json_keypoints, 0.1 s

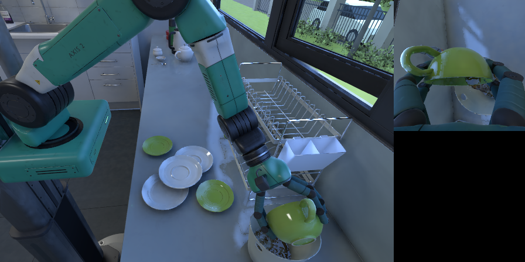R 624 -276 223, 41 -67 -61, -76 12 -64, 94, tips 18 -56 148, 18 53 147, -18 58 147, -18 -60 147. Camera 364 -480 648, 13 78 -61, 99 -14 4
{"arm": {"points": [574.2, -195.4, 296.5, 667.1, -282.9, 259.7, 580.9, -269.7, 186.7], "thumb": [18.5, -56.3, 147.8], "index": [18.4, 53.5, 147.2], "middle": [-18.4, 58.5, 146.7], "ring": [-18.4, -60.2, 146.5]}}

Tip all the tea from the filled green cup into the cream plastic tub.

{"arm": {"points": [572.4, -182.7, 288.4, 664.2, -268.8, 257.0, 587.6, -271.6, 195.1], "thumb": [18.8, -44.7, 148.7], "index": [18.4, 27.4, 146.2], "middle": [-18.4, 28.6, 146.8], "ring": [-17.4, -29.3, 147.5]}}
